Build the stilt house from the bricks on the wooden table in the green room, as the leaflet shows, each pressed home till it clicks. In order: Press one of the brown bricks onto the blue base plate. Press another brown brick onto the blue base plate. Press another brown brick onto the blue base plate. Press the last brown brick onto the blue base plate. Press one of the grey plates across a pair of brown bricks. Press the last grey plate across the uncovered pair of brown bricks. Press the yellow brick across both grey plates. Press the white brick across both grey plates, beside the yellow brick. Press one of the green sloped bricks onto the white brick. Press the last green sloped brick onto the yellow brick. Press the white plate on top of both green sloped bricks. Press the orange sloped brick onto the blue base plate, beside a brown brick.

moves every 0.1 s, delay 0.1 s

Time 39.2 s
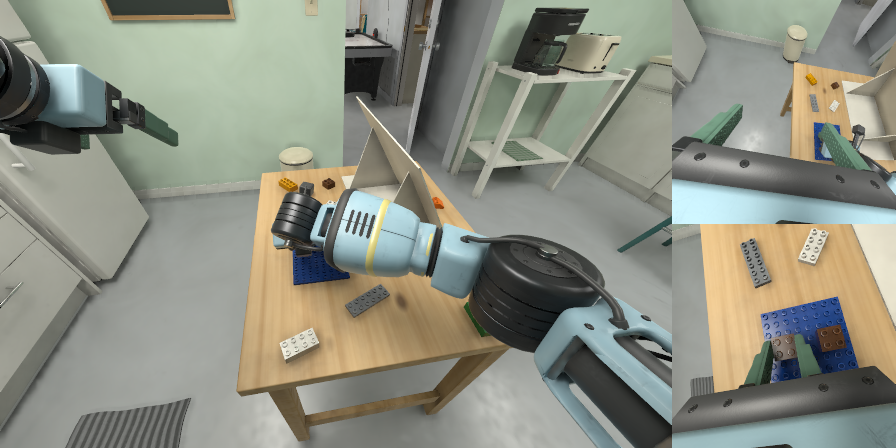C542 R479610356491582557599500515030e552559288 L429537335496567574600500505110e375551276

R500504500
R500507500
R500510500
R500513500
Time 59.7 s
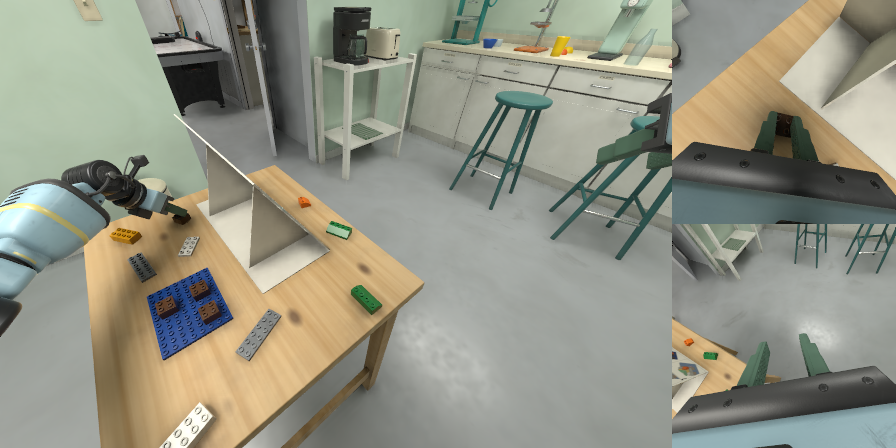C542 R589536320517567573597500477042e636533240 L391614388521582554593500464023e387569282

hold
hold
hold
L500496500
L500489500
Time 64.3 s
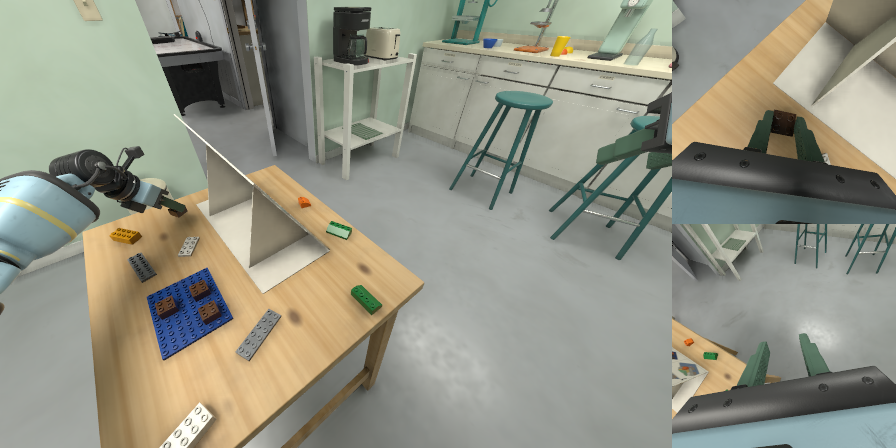C542 R589536320517567573597500477042e636533240 L393606385524582552591500458030e383567279

L534493461500509500500
L535498461499509500500
L535500460499509500500
L535501460499509499500
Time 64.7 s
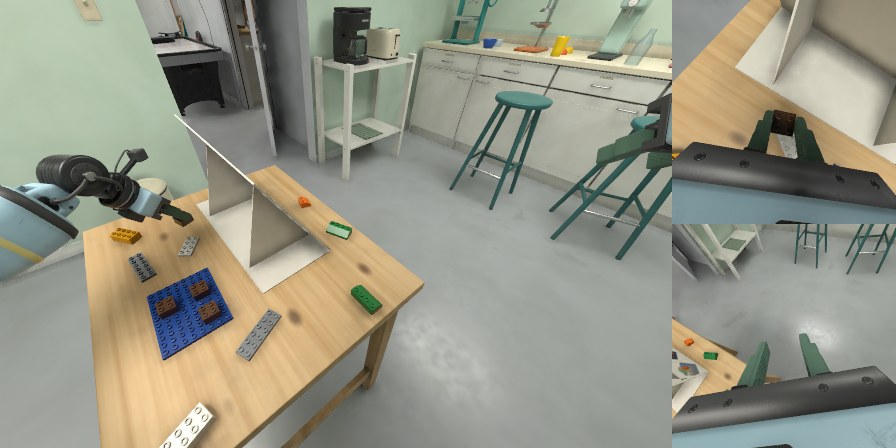C542 R589536320517567573597500477042e637533240 L409602367530582549584501446030e371569265

L535501460500509499500
L536501460500509500500
L535501460499509500500
L535501460499508499500
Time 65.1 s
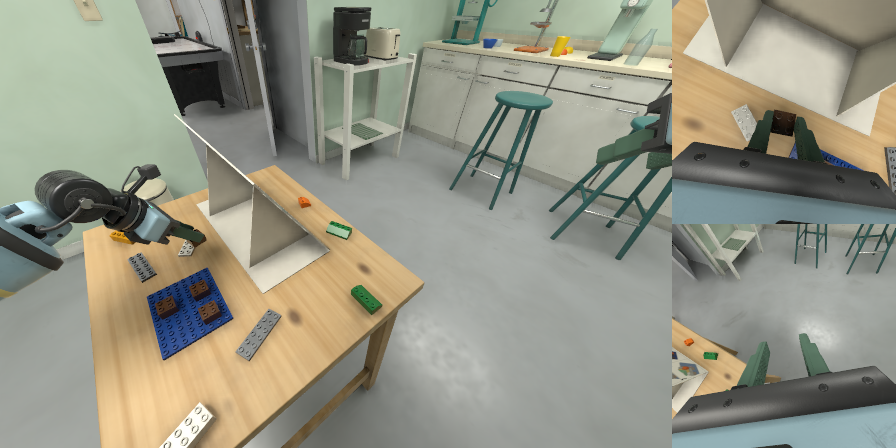C542 R589536320517567573597500477042e637533240 L422602351535582545578501437030e367568259

L535501460499508499500
L535501460500509500500
L534500461500509500500
L530501465499507500500
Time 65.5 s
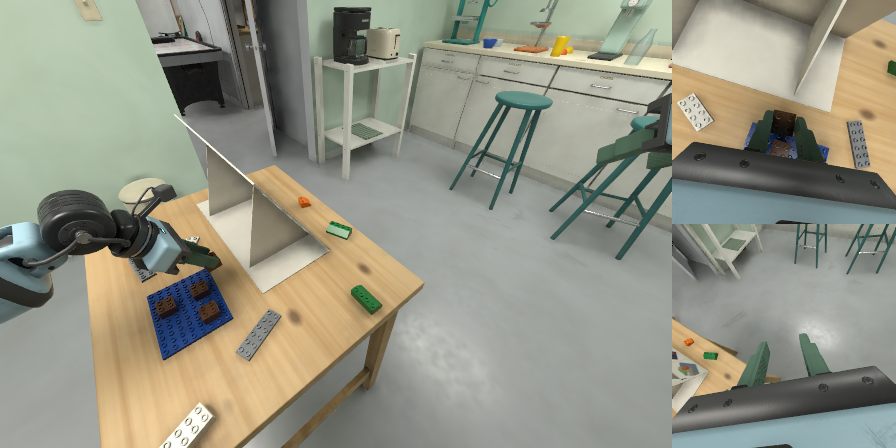C542 R589536320517567573597500477042e636533240 L439602331541582539568501427030e364567254

L525501471499506500500
L515500483
L505500494
hold
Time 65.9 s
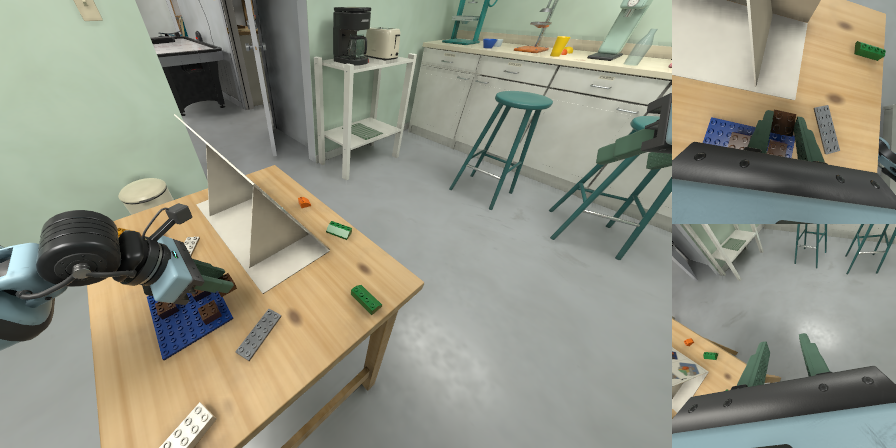C542 R589536320517567573597500477042e636533240 L448602321544582536563500422030e364568253

hold
hold
B496504500
B489511500
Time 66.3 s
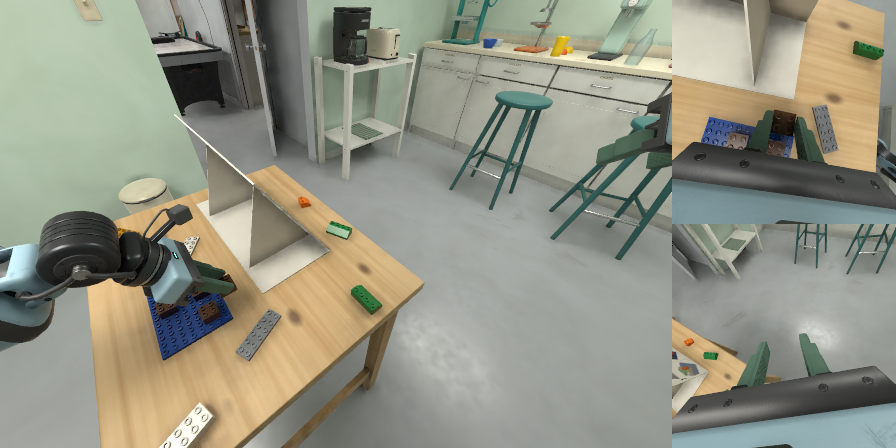C542 R589536320517567573597500477042e636533240 L448602321544582536563500422030e363568253

B481520499
B475526499
B471529499
B472529499
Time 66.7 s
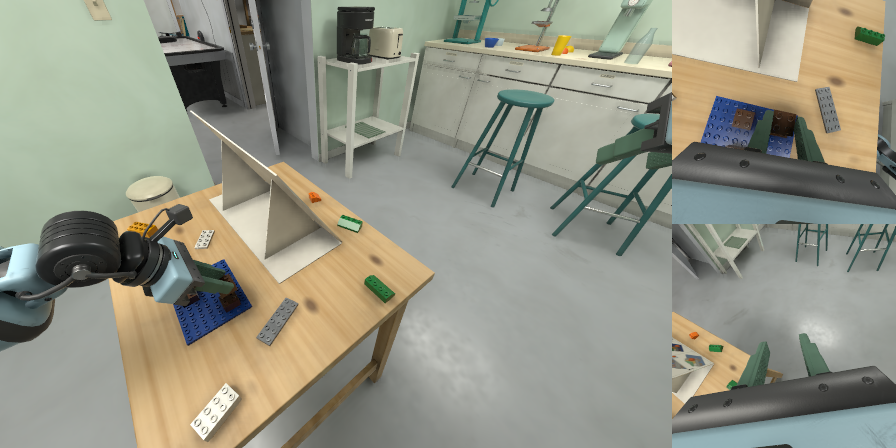C542 R589536320517567573597500477042e637533240 L448602321544582536563500422030e364568253

B475526499
B480520500
L501500501500501500500 B488512500
L502500501
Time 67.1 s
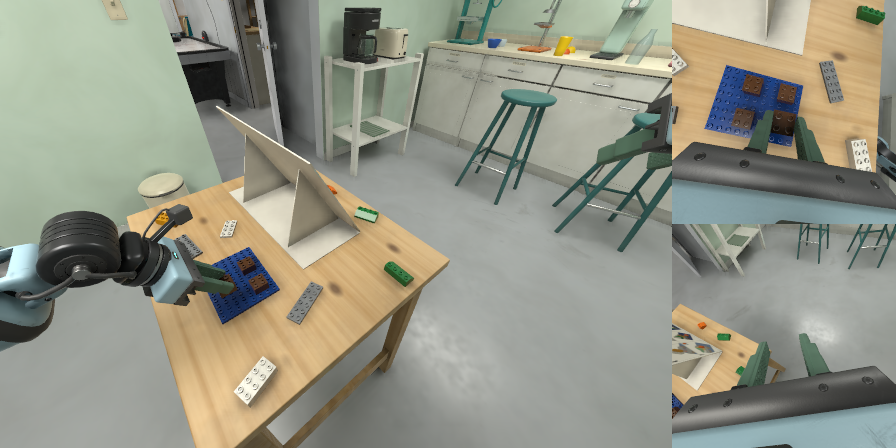C542 R589535320517566573597500477042e637533241 L448602321545582536563500422030e364568254

hold
L501501501
hold
hold
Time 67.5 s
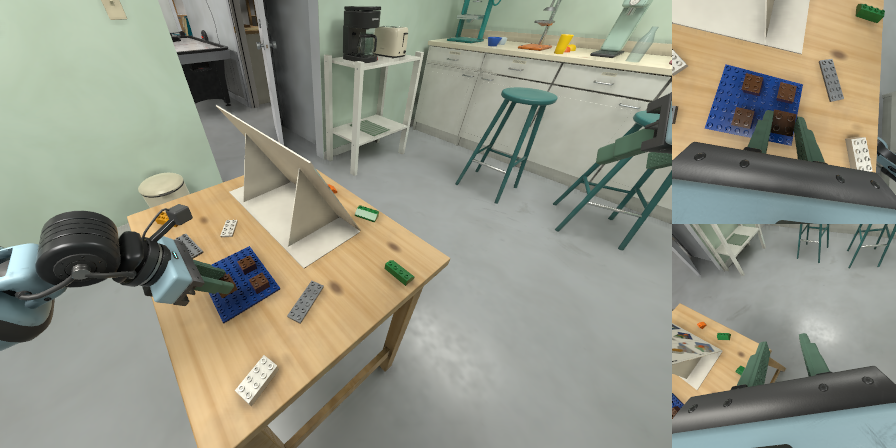C542 R589536320517567573597500477042e636533240 L448602321544582535562500422030e363568253

hold
hold
L501505500
L501510500
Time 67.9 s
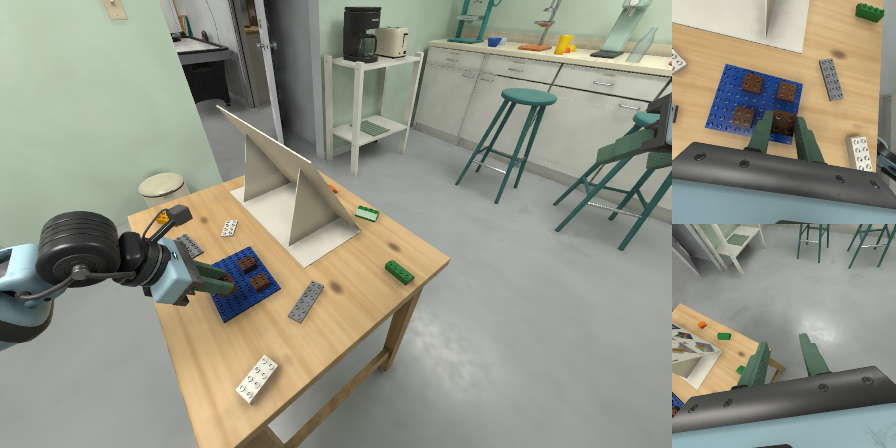C542 R589536320517567573597500477042e636533240 L448603321544582536562500422030e364569253

L501514500
L500516500
L500511500
L500503500
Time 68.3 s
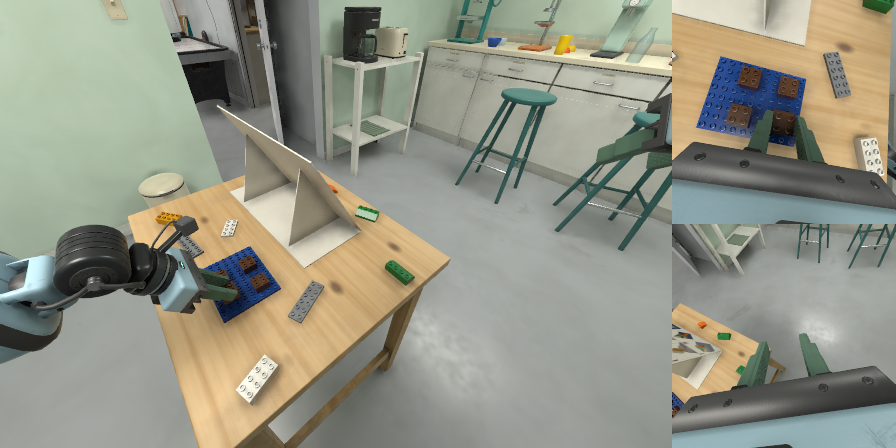C542 R589536320517567573597500477042e636533240 L448608321545582535562500422030e364570252

hold
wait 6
L499507500
L499514500500502500500
L499512500
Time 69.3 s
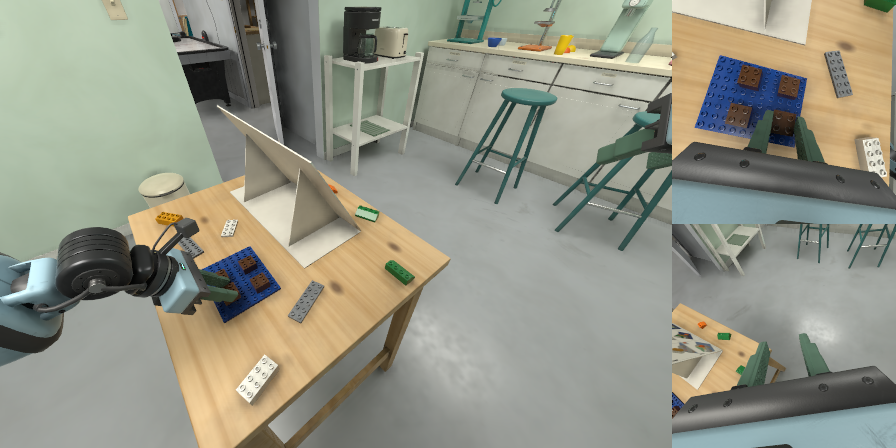C542 R589536320517567573597500477042e636533240 L448611321545582535562500422030e364571252

L500506500
L500504500
L500505500
L500509500
